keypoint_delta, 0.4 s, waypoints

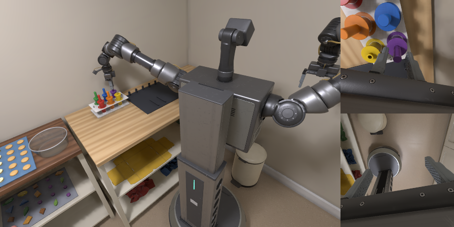R 686 482 811, 0 100 0, 78 0 -63, 110. L -473 611 1214, 0 100 1, -21 -1 98, 36. Base. Camera 754, -4 59 81, 100 7 0

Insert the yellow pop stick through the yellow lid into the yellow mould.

R501500500 L518426515499500500499500500 B500500500
